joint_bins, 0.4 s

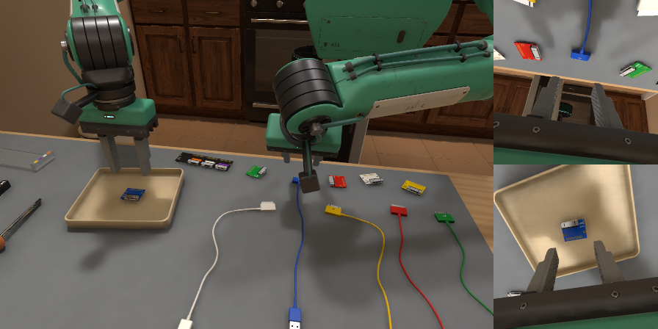R joints 89 66 -98 98 88 -81 31, 576 -435 60, 1 0 -100, 2 -100 0, 46. L joints 79 -5 -90 63 113 -101 68, 494 -137 59, -60 3 -80, -4 -100 -1, 42. Torso joints 517. Camera 1006 -147 382, -82 -15 -56, -18 98 0

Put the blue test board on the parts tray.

141 129 136 130 136 109 128 107 142 129 134 133 140 121 136 97 128
